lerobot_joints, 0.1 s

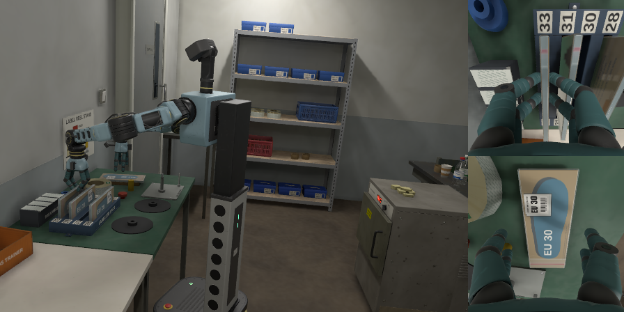R joints 58 -3 -63 53 -132 90 -72, 530 17 916, 0 0 -100, 49 -87 0, 112, tips 19 -66 131, 19 66 131, -19 66 131, -19 -66 131. L joints 48 80 -65 98 81 -74 36, 419 441 938, 0 -1 -100, -95 -32 0, 7, tips 19 10 131, 19 -13 131, -19 -13 131, -19 10 131. Torso joints 798. Base. Camera -783 1649 1533, 36 -90 -25, -92 -39 8
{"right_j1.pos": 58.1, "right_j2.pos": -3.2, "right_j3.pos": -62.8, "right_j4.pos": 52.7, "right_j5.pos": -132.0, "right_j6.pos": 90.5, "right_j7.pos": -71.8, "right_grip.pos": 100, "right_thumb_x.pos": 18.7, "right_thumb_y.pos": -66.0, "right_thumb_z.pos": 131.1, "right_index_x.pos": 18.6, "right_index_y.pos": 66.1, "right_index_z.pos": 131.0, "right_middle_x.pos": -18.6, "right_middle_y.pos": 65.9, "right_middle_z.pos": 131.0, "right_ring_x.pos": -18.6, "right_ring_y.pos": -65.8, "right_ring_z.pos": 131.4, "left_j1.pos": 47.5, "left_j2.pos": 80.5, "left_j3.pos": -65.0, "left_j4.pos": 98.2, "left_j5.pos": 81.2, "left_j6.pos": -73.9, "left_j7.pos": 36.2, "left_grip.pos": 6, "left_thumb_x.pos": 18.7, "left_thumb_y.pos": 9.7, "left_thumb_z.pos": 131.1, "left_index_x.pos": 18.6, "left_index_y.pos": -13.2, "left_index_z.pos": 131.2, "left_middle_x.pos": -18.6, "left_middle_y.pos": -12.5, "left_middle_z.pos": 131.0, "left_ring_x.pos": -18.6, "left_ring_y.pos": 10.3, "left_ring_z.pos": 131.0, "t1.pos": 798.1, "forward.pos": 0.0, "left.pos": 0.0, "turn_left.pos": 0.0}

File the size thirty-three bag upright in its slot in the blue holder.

{"right_j1.pos": 58.0, "right_j2.pos": -3.2, "right_j3.pos": -62.8, "right_j4.pos": 52.7, "right_j5.pos": -132.0, "right_j6.pos": 90.4, "right_j7.pos": -71.8, "right_grip.pos": 100, "right_thumb_x.pos": 18.7, "right_thumb_y.pos": -66.1, "right_thumb_z.pos": 131.0, "right_index_x.pos": 18.6, "right_index_y.pos": 66.1, "right_index_z.pos": 131.1, "right_middle_x.pos": -18.6, "right_middle_y.pos": 66.0, "right_middle_z.pos": 131.0, "right_ring_x.pos": -18.6, "right_ring_y.pos": -64.9, "right_ring_z.pos": 131.7, "left_j1.pos": 49.5, "left_j2.pos": 80.2, "left_j3.pos": -68.6, "left_j4.pos": 97.7, "left_j5.pos": 80.7, "left_j6.pos": -72.4, "left_j7.pos": 36.5, "left_grip.pos": 0, "left_thumb_x.pos": 18.6, "left_thumb_y.pos": -1.1, "left_thumb_z.pos": 126.6, "left_index_x.pos": 18.6, "left_index_y.pos": 3.8, "left_index_z.pos": 123.6, "left_middle_x.pos": -18.6, "left_middle_y.pos": 4.2, "left_middle_z.pos": 123.4, "left_ring_x.pos": -18.6, "left_ring_y.pos": -5.1, "left_ring_z.pos": 123.4, "t1.pos": 799.1, "forward.pos": 0.0, "left.pos": 0.0, "turn_left.pos": 0.0}
